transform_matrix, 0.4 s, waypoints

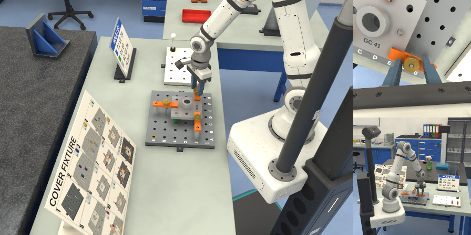R 395 206 945, 0 0 -100, 100 4 0, 38. Base. Camera -497 773 1816, 63 -34 -70, -44 -90 4
matrix: -0.043 0.999 -0.001 0.395 0.999 0.043 -0.004 0.206 -0.004 -0.001 -1.000 0.945; gripper: 0.038
base: 0.000 0.000 0.000

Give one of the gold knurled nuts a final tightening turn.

matrix: -0.120 0.993 -0.001 0.387 0.993 0.120 -0.005 0.210 -0.004 -0.001 -1.000 0.970
